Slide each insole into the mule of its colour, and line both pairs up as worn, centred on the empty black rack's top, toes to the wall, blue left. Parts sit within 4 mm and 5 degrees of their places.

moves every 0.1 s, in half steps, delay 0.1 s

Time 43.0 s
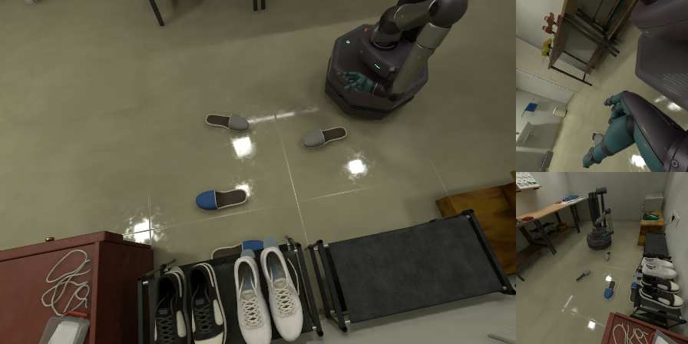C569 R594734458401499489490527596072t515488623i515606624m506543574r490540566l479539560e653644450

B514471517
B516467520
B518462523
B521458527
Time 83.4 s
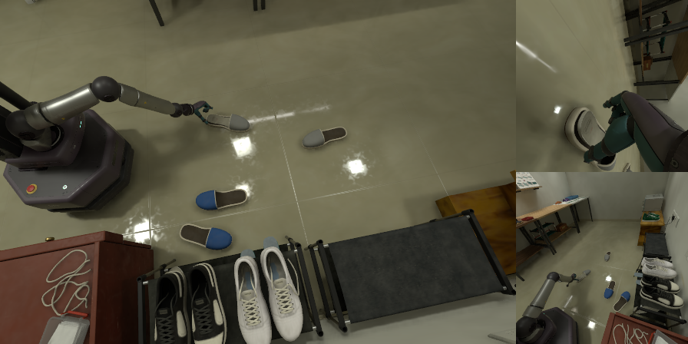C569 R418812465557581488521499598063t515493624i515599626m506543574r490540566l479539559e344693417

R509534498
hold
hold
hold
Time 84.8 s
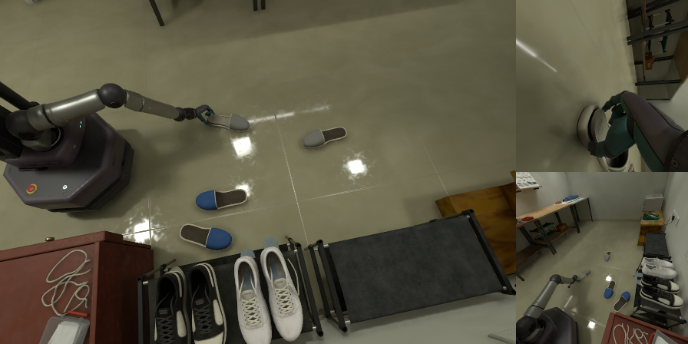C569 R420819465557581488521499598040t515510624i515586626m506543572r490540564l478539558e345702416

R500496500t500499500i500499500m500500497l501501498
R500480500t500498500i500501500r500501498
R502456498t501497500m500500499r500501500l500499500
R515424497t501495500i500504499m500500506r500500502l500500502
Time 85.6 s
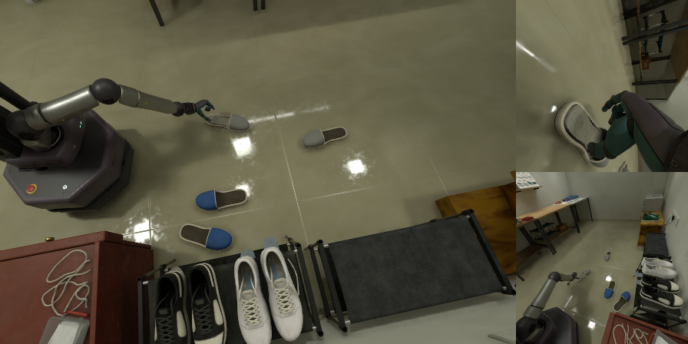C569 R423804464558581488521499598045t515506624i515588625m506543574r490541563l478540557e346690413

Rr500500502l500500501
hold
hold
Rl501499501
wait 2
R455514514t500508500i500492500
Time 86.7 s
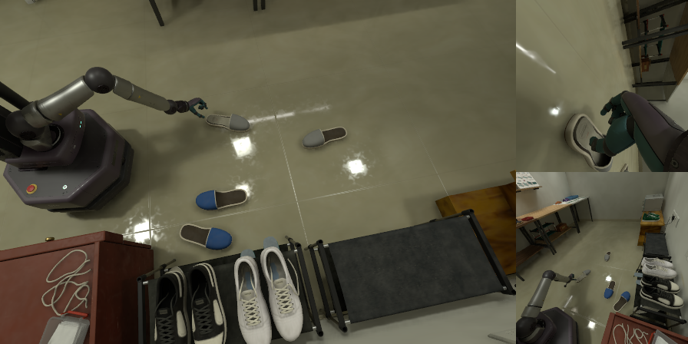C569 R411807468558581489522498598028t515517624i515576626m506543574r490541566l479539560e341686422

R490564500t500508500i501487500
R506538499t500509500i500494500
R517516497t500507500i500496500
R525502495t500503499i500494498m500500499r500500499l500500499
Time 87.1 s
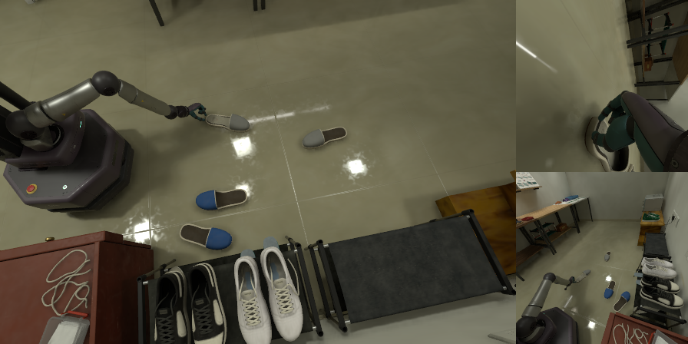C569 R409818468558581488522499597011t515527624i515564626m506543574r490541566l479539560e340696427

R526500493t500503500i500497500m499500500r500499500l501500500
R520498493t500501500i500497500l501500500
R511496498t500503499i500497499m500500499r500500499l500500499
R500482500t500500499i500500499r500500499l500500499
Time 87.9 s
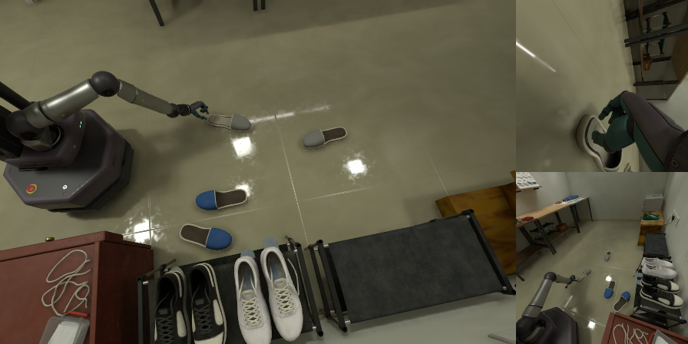C569 R414811467558581488522499598019t515523624i515570626m506544574r490540566l478539559e341693423

R543398490t500482500i500518500
R532428492
hold
hold
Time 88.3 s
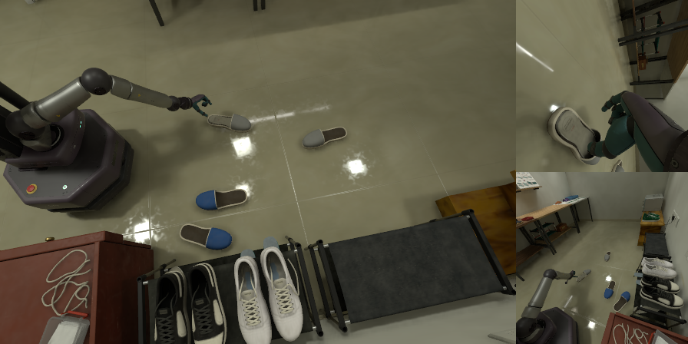C569 R420795465558581488522499597046t515505625i515589626m506544574r490540566l479539559e342682416

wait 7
R498498500
hold
R498498502
hold
hold
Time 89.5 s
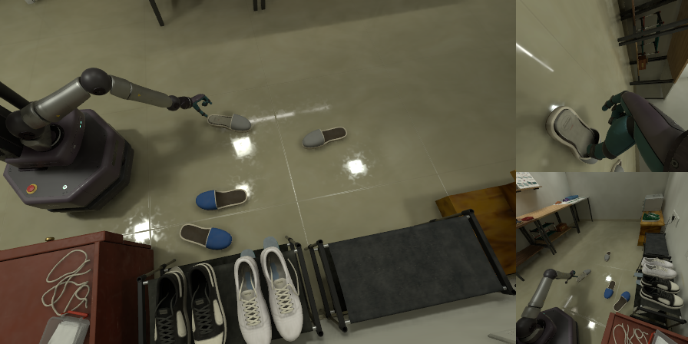C569 R420795465558581488522499597049t515503624i515590626m506544574r490540566l479539559e342681415

R500498500
B501500499
B509502492
B523505478
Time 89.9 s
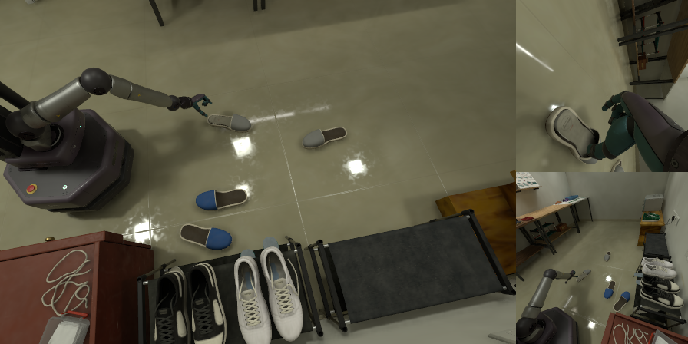C569 R420795465558581488522499597049t515503624i515590626m506544574r490540566l479539559e342681416

B539508464
B550510454
B553510451
B549510453
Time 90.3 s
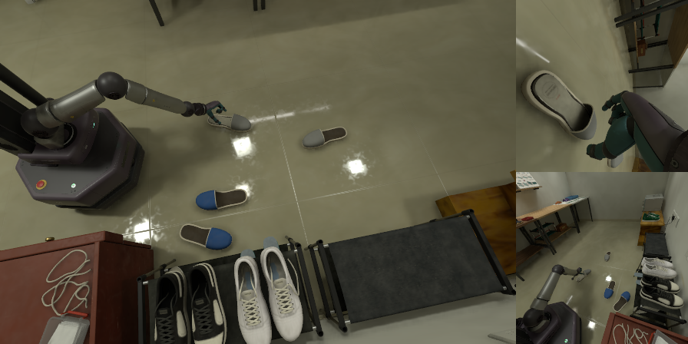C569 R445795450556581481533499594049t515503624i515590626m506544574r490540566l479539559e359681410

B539508462
B525505476
B511502489
R498496500500500500500 B510504489
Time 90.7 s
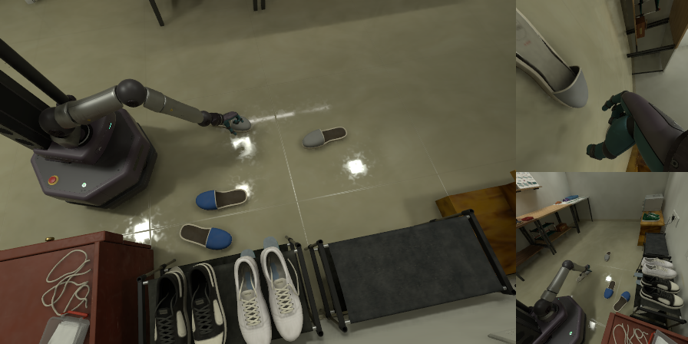C569 R466795434554581476542499591049t515503624i515590626m506544574r490540566l479539559e379681401

B522511477
B538517462
B548521452
B550521450
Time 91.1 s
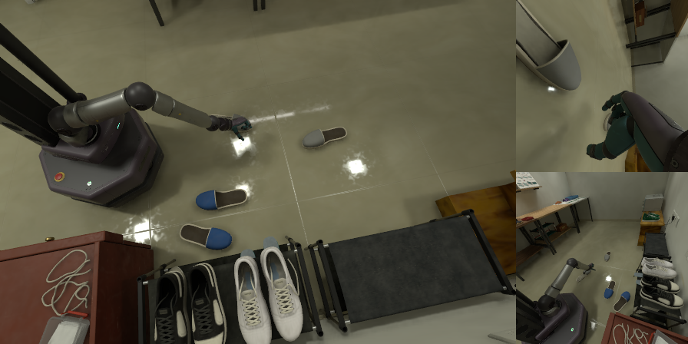C569 R480795422552581472549499587049t515503624i515590626m506544574r490540566l479539559e389681398

B546520455
B535515465
B520509479
hold
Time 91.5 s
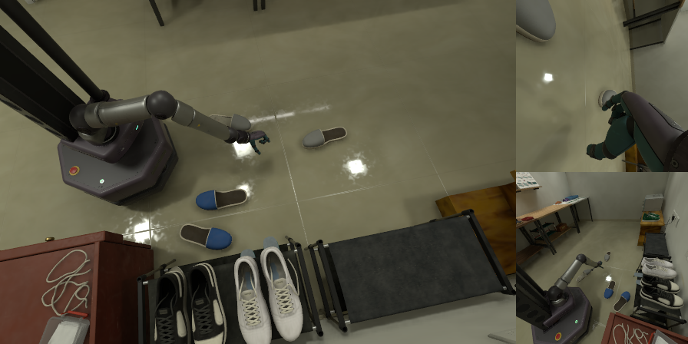C569 R502795402548581466559499580049t515503624i515590626m506544574r490540566l479539559e409681388

hold
hold
hold
hold
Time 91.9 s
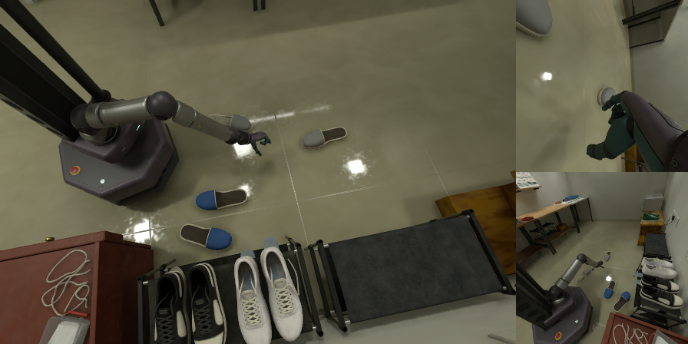C569 R502795401548581466560499580049t515503624i515590626m506544574r490540566l479539559e411681387

hold
hold
R505486485504512503500t500489500i500511500
R510474469507524507500t500486499i500513499
R515464454510536510500i500510498
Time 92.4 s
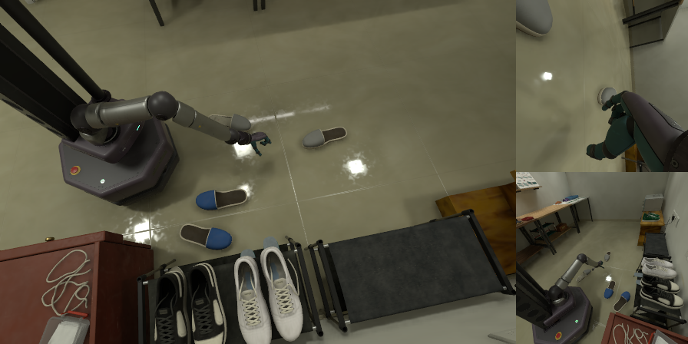C569 R502795401547581465561499579054t515500625i515594626m506544574r490540566l479539559e411681387

R512462447512540512500
R509462443514542513500
R503462440514542511500i500503499
R498464435514542511500
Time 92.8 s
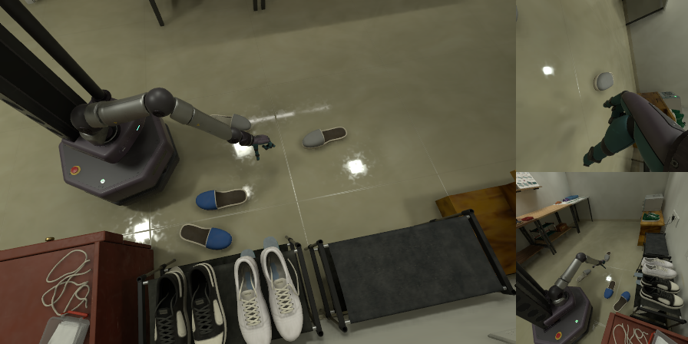C569 R504789392533587462577498564068t515489623i515601625m506544574r490540566l479539559e410676387

R494466434515542509500
R488468431515542509500
R485470430515542507500
R479472429515542507500
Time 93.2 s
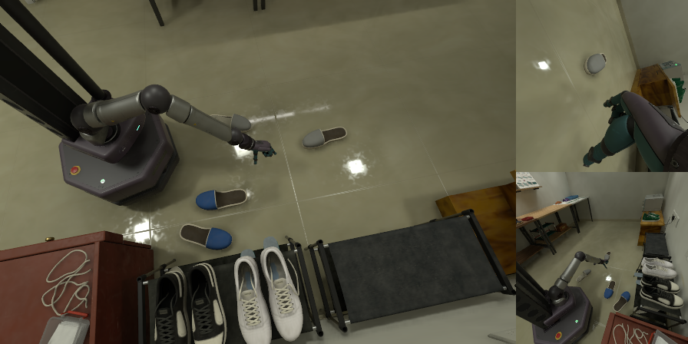C569 R502784381518591464591499542069t515489623i515602625m506544574r490540566l479539559e408672387

R475474426515544505500
R471476425518544503500
R467478425518542503500
R463480424518542501500
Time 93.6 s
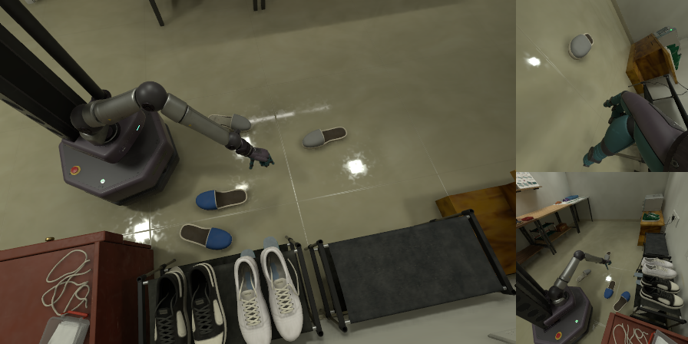C569 R498780369507595470598499518069t515489623i515602625m506544574r490540566l479539559e406667386

R457482423518542501500
R455484423516542499500
R451486422516542499500
R449488423517542497500
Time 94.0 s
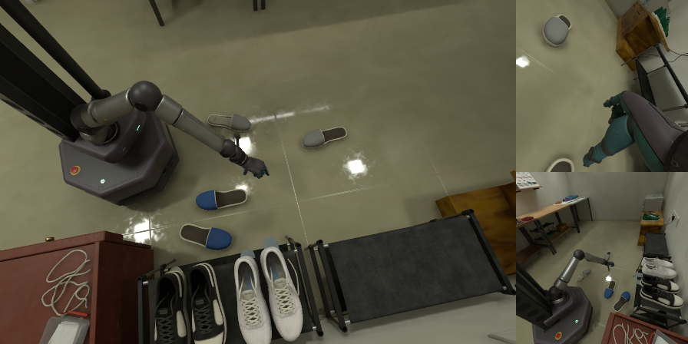C569 R491777356500598480600499492069t515489623i515602625m506544574r490540566l479539559e404663383

R445490423517542497500
R441494424517542495500
R439496424517542495500
R435498425516542493500
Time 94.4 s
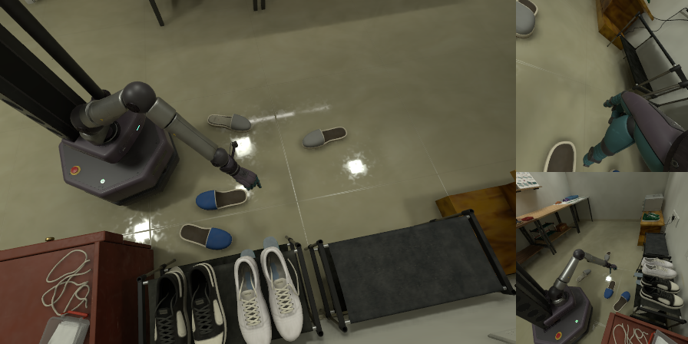C569 R482775343498599490595499468069t515489623i515602625m506544574r490540566l479539559e401659378

R434498427516542493500
R430502428516542491500
R430504428514542490500
R428508430514542488500
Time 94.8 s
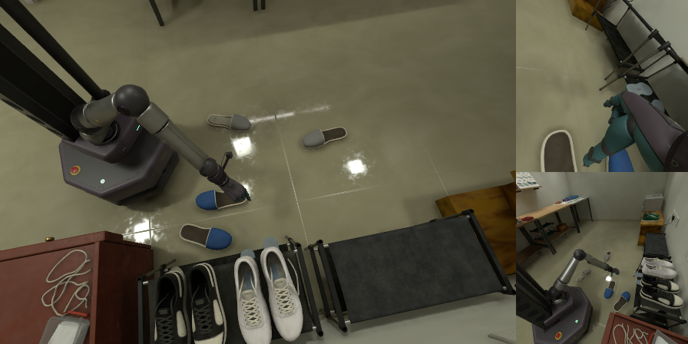C569 R470775330501600500583499445069t515489623i515602625m506544574r490540566l479539559e398655372

R425512433512542488500
R423514435512544488500
R422516437512542488500
R420518438511542486500
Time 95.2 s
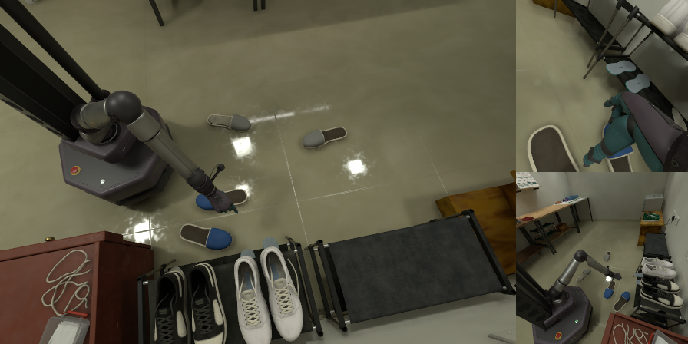C569 R458777319509599507567499425069t515489623i515602625m506544574r490540566l479539559e394654365

R420522440509542485500
R418524446509542485500
R418528448509542485500
R418530450507542483500
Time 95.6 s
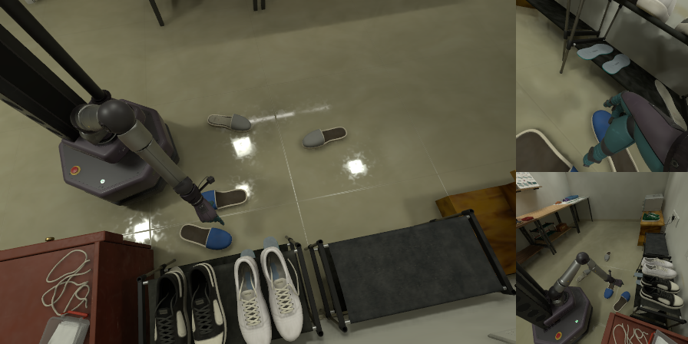C569 R445781309520598509546499411069t515489623i515602625m506544574r490540566l479539559e390653356

R417532452505542483500
R416536458503542482500
R416538462503544482500
R417542466503544482500
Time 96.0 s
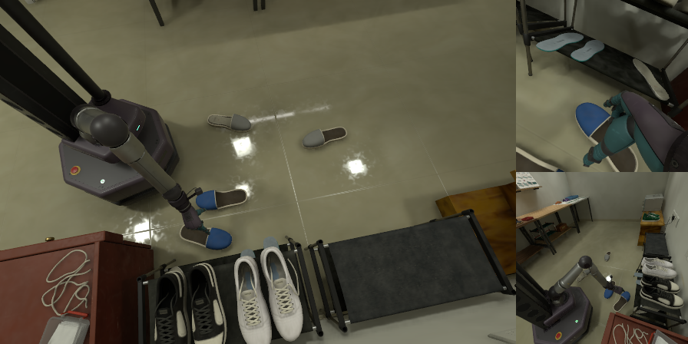C569 R431786300532595507522499402069t515489623i515602625m506544574r490540566l479539559e386656346

R416544468501542482500
R420548473501542484500
R421550477499542484500
R430546483499538486500
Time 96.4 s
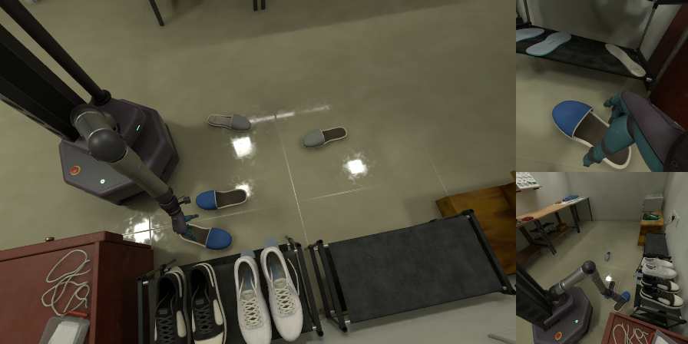C569 R417794294542591498496500400069t515489623i515602625m506544574r490540566l479539559e383663336

R441540489496530487500
R462526495498520491500
hold
hold
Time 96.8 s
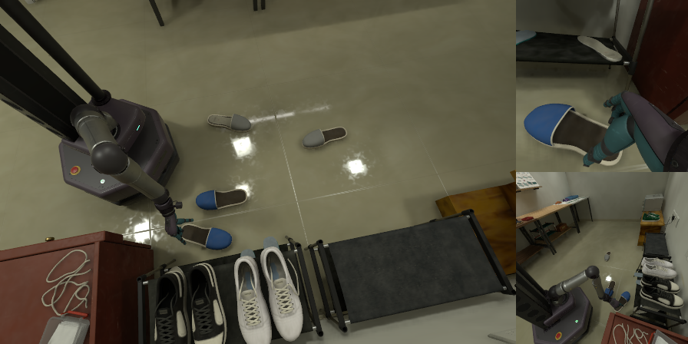C569 R407801292548587488477500403069t515489623i515602625m506544574r490540566l479539559e382671330

hold
hold
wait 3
R519538495
R538576495500498500500
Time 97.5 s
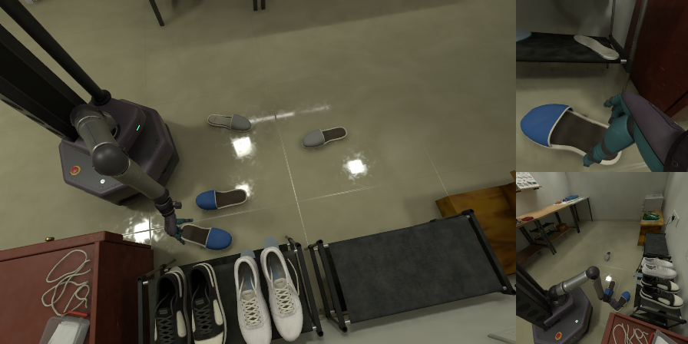C569 R406802291548587488475500403069t515489623i515602625m506544574r490540566l479539559e382671329

R544600494
R538592495
R523574496
R513554498
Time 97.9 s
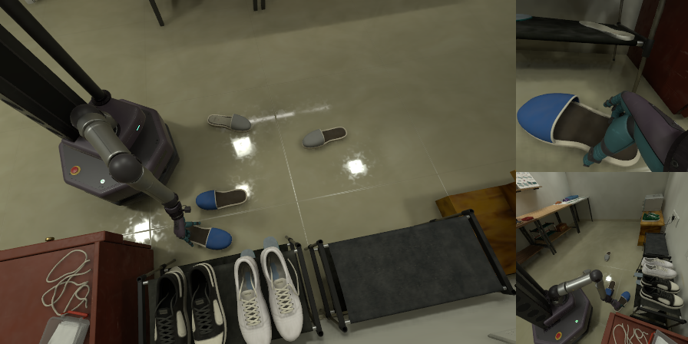C569 R413817290548587488476500403069t515489623i515602625m506544574r490540566l479539559e386685328

R504532499
hold
hold
Rt500509501i500494500
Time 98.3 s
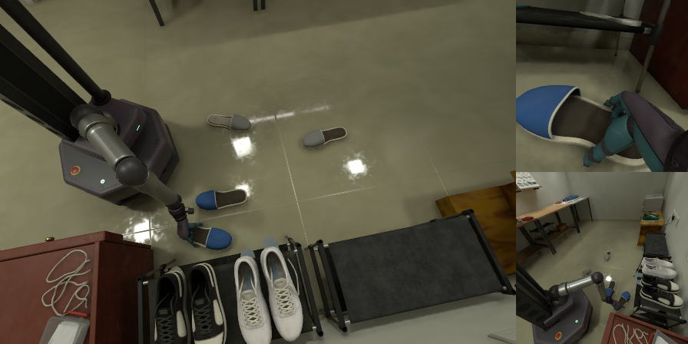C569 R414823290548587488476500403069t515489623i515602625m506544574r490540566l479539559e388693328

Rt500515501i500488500
Rt500514500i500488500
Rt500502501i500497501
Rt501507502i501490503m500500498r500500498l500500498
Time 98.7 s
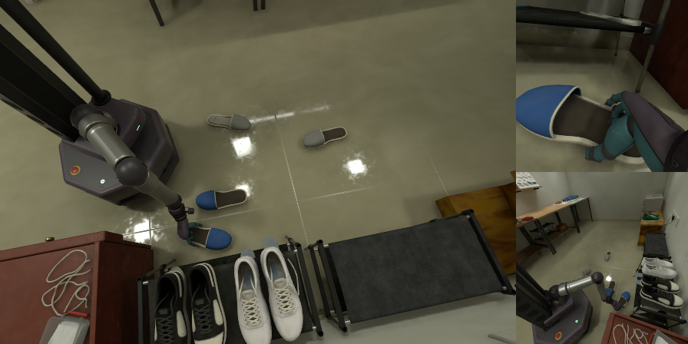C569 R414823290548587488476500403058t515498624i515598624m506544574r490540566l479539559e388693328

Rt501514502i501482503m500500497r500500497l501500497
R500496500500500498500t501517502i501482502m500500497r500500497
R500484500499500494500t500518501i500482501m500500497r500500497l501501497
R498468502498500489500m500500497r500500497
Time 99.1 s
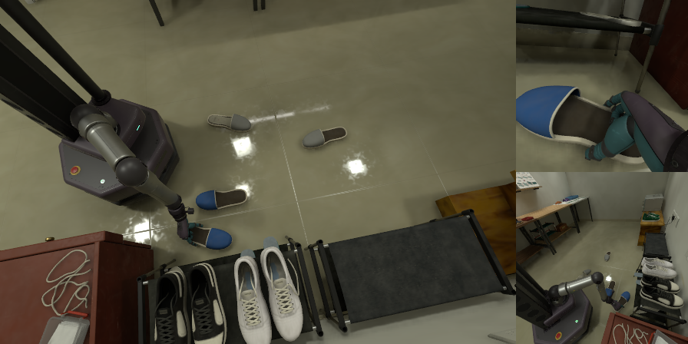C569 R414823290549587488476500403057t515498625i515595626m506544571r490540563l479539557e388693328

R494440501495500481500t501517501m500500497r500500497l500500498
R489418502495500475500i501484501m500500497r500500497l500500498
R483394503496500479500
R482382509m500500497r500501497l500501498
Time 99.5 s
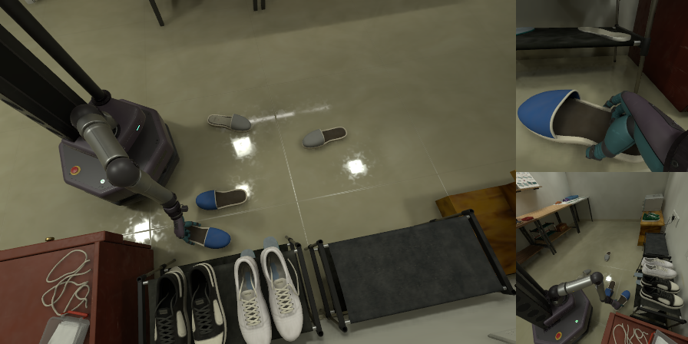C569 R413813290558581486476500403054t514499625i514593626m506544567r490540559l479540554e384687325

R501388529499496496500
R522406555498492498500m500500497l500501498
R544420579500488498500t501517501i501484501m500501498r499501499
R554426591500486498500
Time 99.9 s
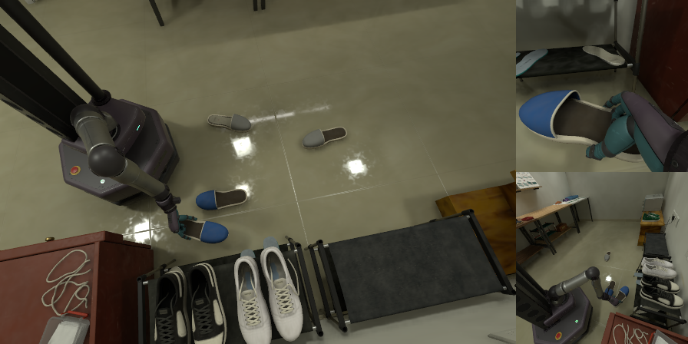C569 R414794296560579487479500402053t514500625i514592626m506544564r490541557l479541552e380670328

R563434599500486498500
R566442604500486500500t502516501m500501499r500502499l500501500
R571452609500486500500
R573458609500488500500
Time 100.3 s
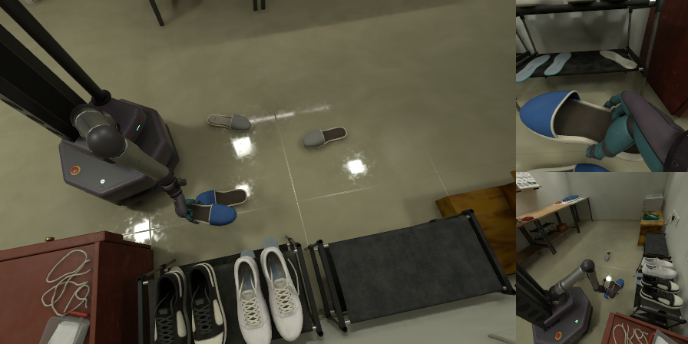C569 R425783313561578492487500401053t514500625i514592626m506545563r490542556l478542551e383659339

R577468610500488498500
R577474610500488498500
R579484610500486498500
R581490611500486498500
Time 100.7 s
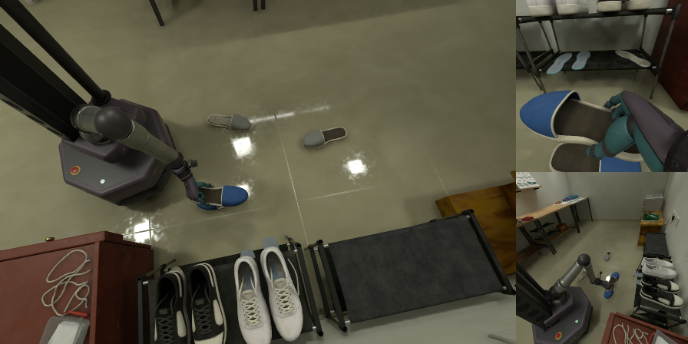C569 R438778332562578496494500400053t514500625i514591626m506546563r490543556l478542551e389654352

R582498609500486498500
R583504609500488498500
R582512607500488498500
R584518607500488498500
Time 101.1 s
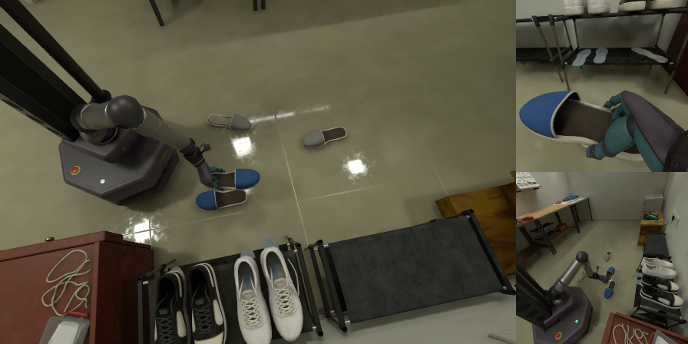C569 R452778351562578501502500400054t514500625i514592626m506546563r490543556l478542551e395656363

R584526605500488500500
R585532603500488500500
R585538599500486500500
R584542595500486498500
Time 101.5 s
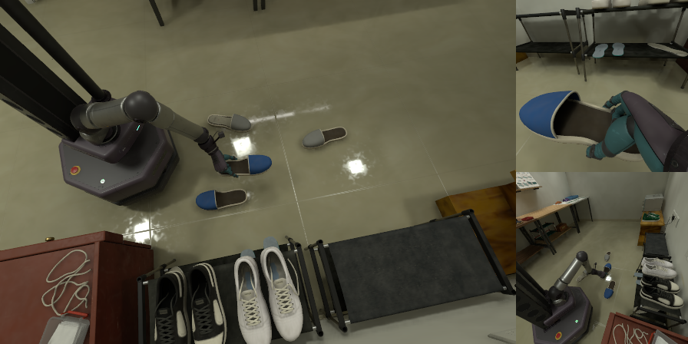C569 R467783370562578506509500400054t514500625i514592626m506546563r490543556l478542551e402663373

R585550591500488498500
R581554588500488498500
R573552577500490498500
R560546562500490498500
